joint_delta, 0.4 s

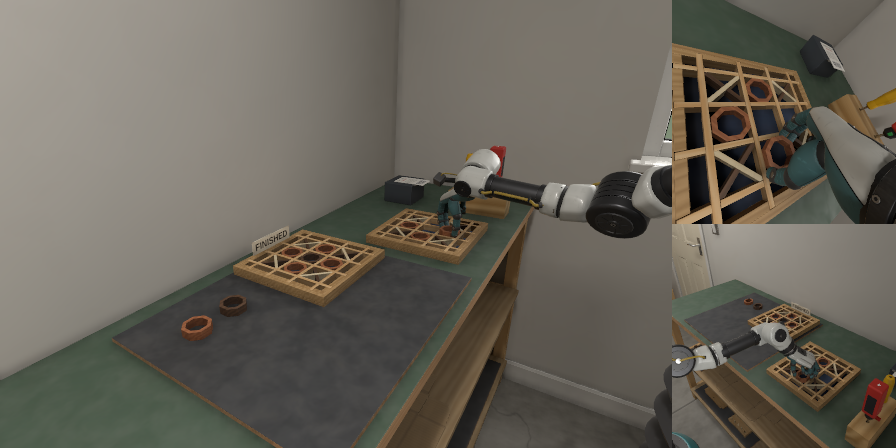R joints 30 41 57 14 -64 39, 487 -656 39, -1 2 -100, 57 -82 -2, 48, tips 17 15 125, 21 79 126, 4 78 125, -10 40 66, -21 39 59. Torso joints 396. Base. Camera 388 434 469, 35 -86 -36, -93 -37 -2

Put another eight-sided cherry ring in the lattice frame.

R501499498500499499501t500499500i500501500m500501500r500500500l500500500 B500500500
